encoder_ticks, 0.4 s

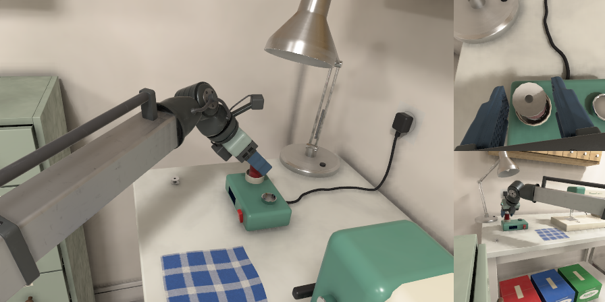R joints 0 96 217 252 -29 -61 -137, 1137 -83 951, 56 -42 -71, -59 -81 0, 48. Camera 506 -312 1336, 79 39 -48, 48 -88 8
2042,3143,217,252,1720,1351,487,48

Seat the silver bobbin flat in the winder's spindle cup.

2033,3154,210,245,1718,1337,490,48
